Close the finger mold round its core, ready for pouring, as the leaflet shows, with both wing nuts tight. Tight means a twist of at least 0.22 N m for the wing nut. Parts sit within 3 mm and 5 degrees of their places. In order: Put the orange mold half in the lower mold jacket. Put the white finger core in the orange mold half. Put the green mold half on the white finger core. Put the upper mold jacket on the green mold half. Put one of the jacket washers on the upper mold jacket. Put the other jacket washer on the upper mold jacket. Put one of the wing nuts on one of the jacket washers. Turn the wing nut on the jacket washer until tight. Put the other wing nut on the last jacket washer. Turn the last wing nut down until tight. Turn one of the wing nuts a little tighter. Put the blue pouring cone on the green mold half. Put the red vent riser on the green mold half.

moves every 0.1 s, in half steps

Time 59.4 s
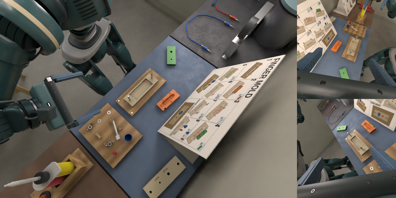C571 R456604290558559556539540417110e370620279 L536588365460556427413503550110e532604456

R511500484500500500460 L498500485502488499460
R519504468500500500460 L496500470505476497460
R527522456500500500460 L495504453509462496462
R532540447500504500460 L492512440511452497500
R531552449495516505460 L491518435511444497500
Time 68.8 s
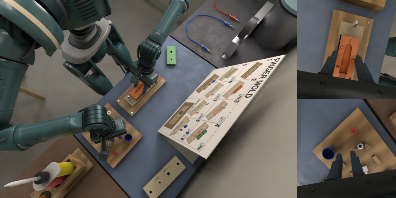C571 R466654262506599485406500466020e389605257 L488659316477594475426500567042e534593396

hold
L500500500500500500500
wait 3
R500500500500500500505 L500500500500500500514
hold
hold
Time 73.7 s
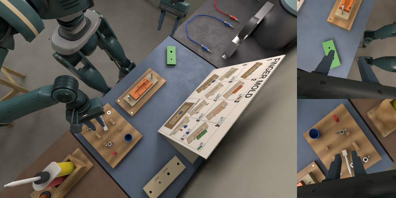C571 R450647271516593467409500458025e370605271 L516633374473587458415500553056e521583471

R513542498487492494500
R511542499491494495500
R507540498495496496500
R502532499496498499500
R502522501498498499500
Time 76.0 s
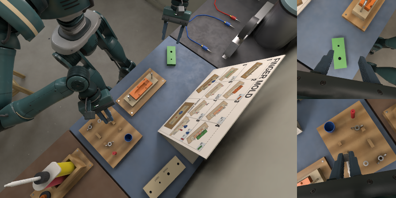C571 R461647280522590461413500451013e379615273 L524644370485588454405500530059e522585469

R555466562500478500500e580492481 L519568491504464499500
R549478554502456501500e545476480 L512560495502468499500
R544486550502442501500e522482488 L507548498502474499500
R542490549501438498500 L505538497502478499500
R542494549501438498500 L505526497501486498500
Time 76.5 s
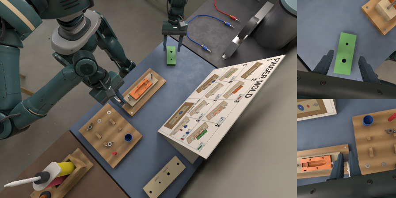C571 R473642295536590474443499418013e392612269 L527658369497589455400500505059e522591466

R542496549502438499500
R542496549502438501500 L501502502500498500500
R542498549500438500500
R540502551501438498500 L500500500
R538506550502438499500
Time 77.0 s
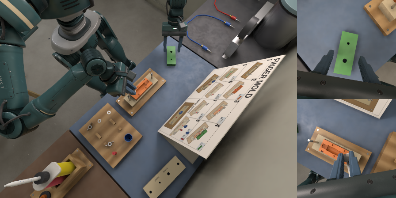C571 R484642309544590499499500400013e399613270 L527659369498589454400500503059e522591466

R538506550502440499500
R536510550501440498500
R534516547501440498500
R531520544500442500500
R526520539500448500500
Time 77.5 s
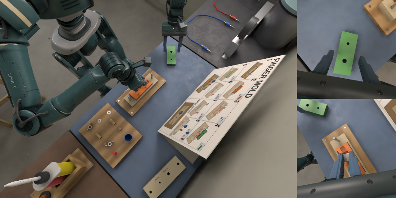C571 R494646321537590523552500415013e409615272 L527659369498589455400500503059e522591466

R518524530501454498500
R512524522501462498500
R508522515500470500500
R505514510500480500500
hold
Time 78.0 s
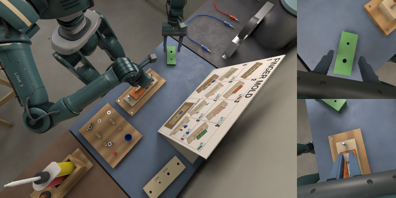C571 R496651326529590533574500433013e415617274 L527659369498589454400500504059e522591466

hold
hold
R501504498499500498500
R501508498493500496500
R500512500491500493500
R500512500490500493500
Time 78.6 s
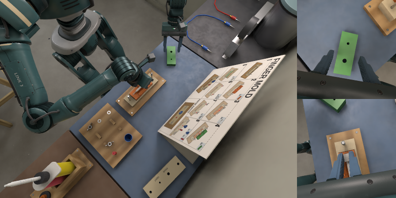C571 R496653326533590529574494433013e414617274 L527659369498589454400500504059e522591466

R499512498490500493500
R499510498490500491500
R498508499487500486500
R498506501484498483500
R499506502487500488500
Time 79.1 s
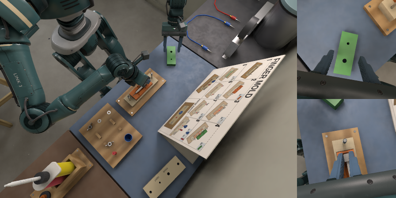C571 R496655326543588518573478435013e411619274 L527659369498589454400500504059e522591466

R499506502495500495500
R499504504
R497502503
R499502504506500508500
R501502502516500517500
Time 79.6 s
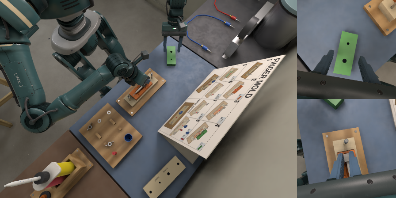C571 R496656326541589520573481435013e411619275 L527659369498589454400500504059e522591466

R504502501521500523500
R504502501519500520500
R502504501513500514500
R502506501508500509500
hold
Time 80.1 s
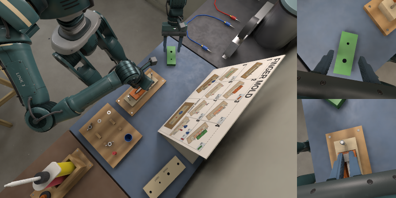C571 R496657326528591532575500434013e415618275 L527659369498589454400500504059e522591466

hold
L502516501
L502530501
L500532500
L500524500
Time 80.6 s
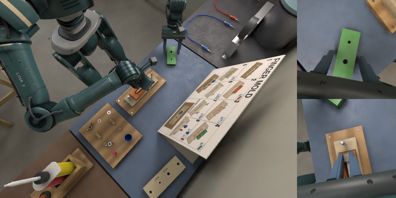C571 R496657326528591532575500434013e415618275 L527664369498589455400500504059e522594465

hold
L500504500
hold
L500500500
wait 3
L502500499
hold
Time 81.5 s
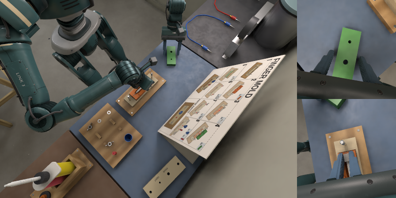C571 R496657326528591532575500434013e415618275 L527665369498589454400500503059e522594465

hold
hold
R500500500
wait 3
R500500500500500500511 L500500500500500500479
hold
hold
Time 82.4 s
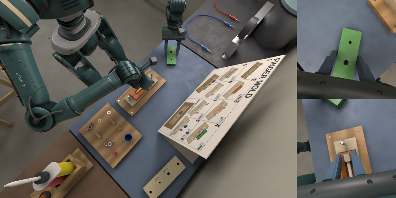C571 R496657326528591532575500434024e415618275 L527665369498589454400500504044e522594465

hold
hold
hold
R501494498 L498494499501502498493
R499478496501502498500 L493480496501504498504
R492462483501504498500 L482466489499508496500
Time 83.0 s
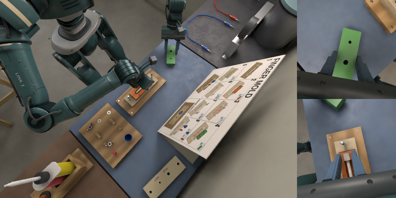C571 R496654326529590532574500433024e415618275 L526662368498589455400501506042e522594465

R480450461501504498500 L462460479500514492500
R469446439502506499500 L441462466499520489500
R460450422502508499500 L427468456497524489500
R456456415503508497500 L421474450497526489500
R454464412503506497500 L419476448497528489500e514500435
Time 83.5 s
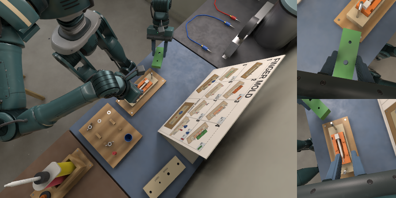C571 R487640306533589531570500428024e401608267 L508654357498589454404512526042e525593457

R453470410503506497500 L422480445497526489500e513500427
R454474406503508497500 L423484441495526488500e508506421
R454480408502508499500 L427484435493526488500e503506416
R457484411502506499500 L432486431493526488500
R459486418503506497500 L442490425493526490500
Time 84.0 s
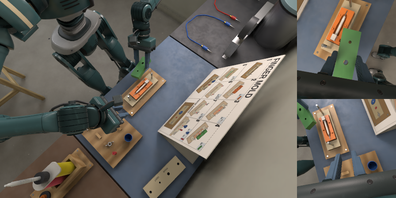C571 R474634281537587532565500424024e381596264 L489650340496587450416524548042e527594434

R463490427501506496500 L458494421493524490500
R469494439501506498500 L478496423492522491500
R476500452 L501498432494520492500
R483502466500502500500 L516498444493516494500
L522500460495512496500
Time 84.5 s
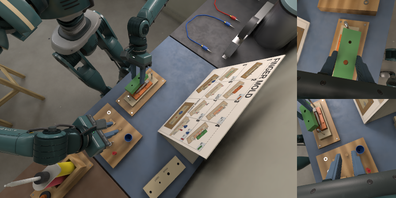C571 R467634268539587531562500421024e372589265 L487649321493584447428533561042e524594417

R499500498 L520500474497510497500
L512500487
hold
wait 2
R500500500
L499500502
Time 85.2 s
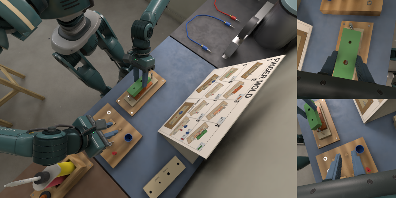C571 R467634268539587531562500422024e372589265 L489649319492584446430534563042e524594416

hold
L499500502
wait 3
L499504502
L503508503
L505508505
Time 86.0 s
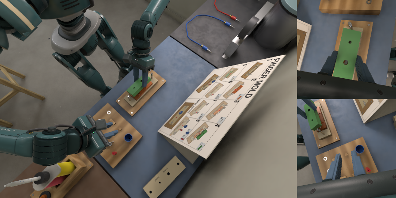C571 R467634268539587531562500422024e372589265 L489650319492584446430534563042e524594417

L505508505
L503510505
L501510504
L501510502
L502508501
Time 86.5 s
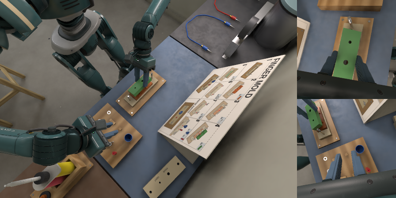C571 R467634268539587531562500421024e372589265 L490653321492584446430534563042e524595418

L504504495
L506502493503498503500e500490492
L506502493511498512500
L505502495519500520500
L505500497521500523500
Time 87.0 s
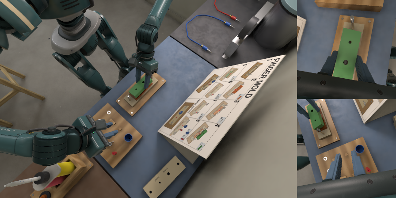C571 R467634268539587531562500421024e372589265 L491654320484587453428522565042e523594415

L502500499521500521500
L501502498519500520500
L499504498516500517500
L498506499
L498508501501500502500
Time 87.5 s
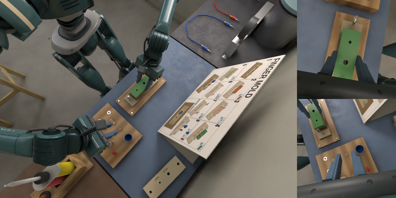C571 R467634268539587531562500421024e372589265 L491654319470589466426501567042e522595410

L499510502
L499508502
hold
hold
L500500500500500500500
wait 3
R500500500500500500540 L500500500500500500514
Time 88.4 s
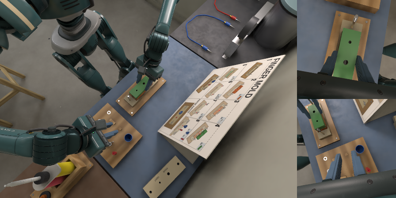C571 R467634268539587531562500422024e372589265 L491655319470589466426501567042e521596411

R500500500500500500540
R500500500500500500540
R500500500500500500539
hold
hold
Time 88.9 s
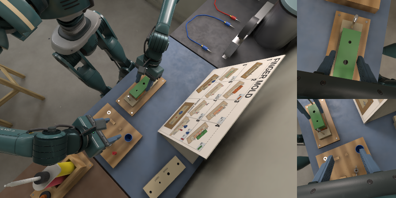C571 R467634268539587531562500422066e372589265 L491655319470589466426501567055e521596411

hold
hold
R501500498 L500496500
R507498490499500502500 L499484502
R517498478497500503500 L502468509502498501500
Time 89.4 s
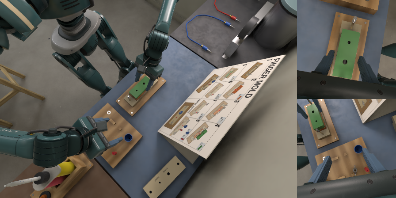C571 R468633266538587530562500421073e373590265 L491653320470589466426501567056e522595411

R526500468495500505500 L509454527
R532504459493500509500 L518446547499496502500
R539510451493498510500 L523448567498494501500
R544518446493498510500 L527454580498494501500
R546524442491500510500 L530462585499496502500
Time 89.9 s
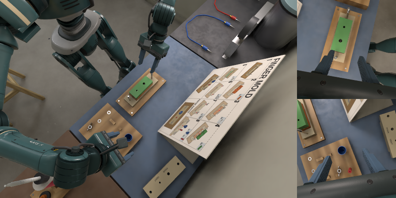C571 R479636253531592525563501422073e390598264 L496639336471588463422501563056e527588427

R543532444490500512500 L531470588499496502500
R540538447490498512500 L530476592499494504500
R537540450489498509500 L530480592499494504500
R531542457489500509500 L529484587499496502500
R525542463491500508500 L527488580499496502500
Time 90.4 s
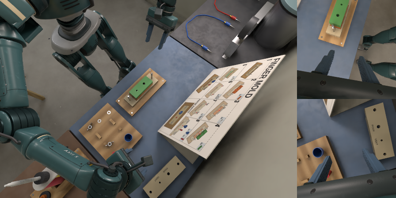C571 R489646240521596518564501423073e410600265 L504633360471587460419501559056e527585454

R520542473492500506500 L524492569499496502500e481488576
R514538479494500507500 L520498560
R509534484495500505500 L515500548500498500500
R507526490495500503500 L511502534
R504514495 L505502518
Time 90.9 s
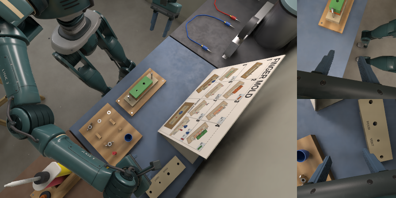C571 R492655236516598514564500423073e419601268 L508633374472587459418501557056e522583471

hold
hold
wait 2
B502500501
B511498504
B526495509
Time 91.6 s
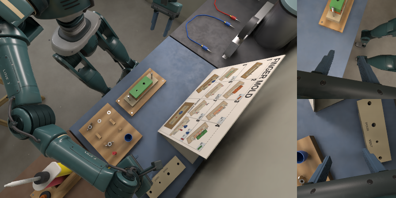C571 R494654235517598513564499423073e421601267 L509633374472587459418501557056e522583470

L505502497499498502500 B539493514
B543493515
B536494513
B521496508
hold
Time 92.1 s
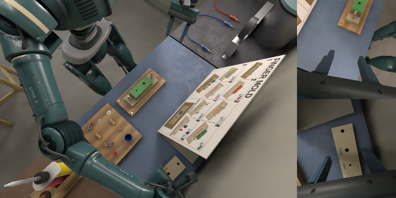C571 R517655227515598514568500427073e442601256 L526633366474587457415500552056e533583464

hold
hold
hold
hold
hold
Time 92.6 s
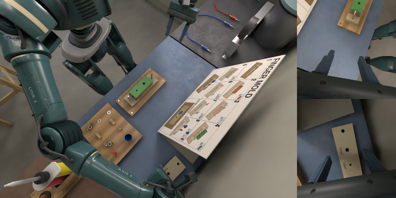C571 R516655227516598514568500426073e441601256 L525633366474587457415500552056e533584464

hold
R499508498509500490500
R499516496518500480500
R496518493521502477500
R497520495522502475500
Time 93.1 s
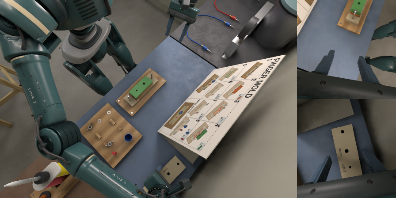C571 R515658227527593524567500426073e439603256 L525633366474587457415500552056e533583464

R497526497519500478500
R499534498513500485500
R501532498
R500524500
R500512500
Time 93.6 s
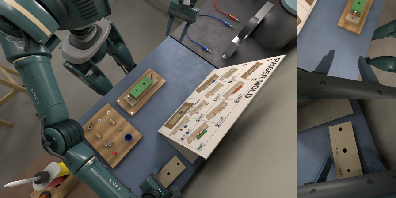C571 R515665226537587534567500426073e440606258 L525633366474587457415500552056e533583464

R500504500500500500500
hold
hold
R500500500500500500460
R500500500500500500460
R500500500500500500460
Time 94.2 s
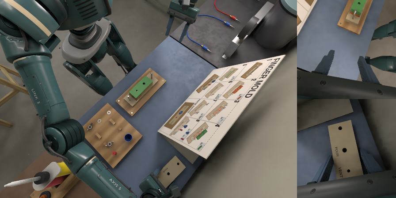C571 R515666226537587534567500426060e440607258 L525633366474587457415500552056e533583464

R500500500500500500460
R500500500500500500490
R500500500500500500490
R493494502500500500490
R482484505
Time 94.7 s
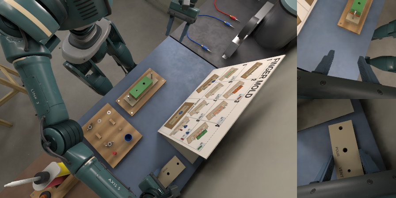C571 R514665227537587534567500426058e439607258 L525633366474587457415500552056e533584464

R462474510
R440468520500498500500
R428466534500496500500
R426464549
R432462564502496501500
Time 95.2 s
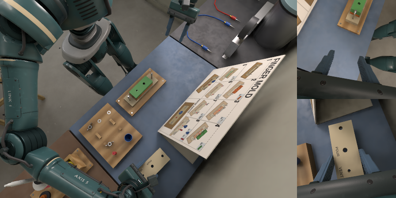C571 R497657236536587533568499427058e414606253 L525633366474587457415500552056e533584464

R441460575
R455462585502496501500
R469466593
R483470597500496500500
R492472600
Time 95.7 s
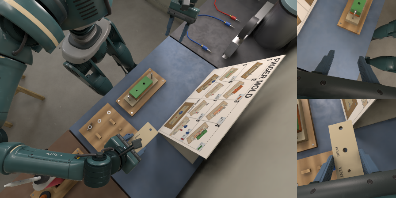C571 R488648260535587535571499429058e395595252 L525633366474587457415500552056e533584464

R501474600502496501500
R509478598
R520482599
R526486599500496500500
R531490594
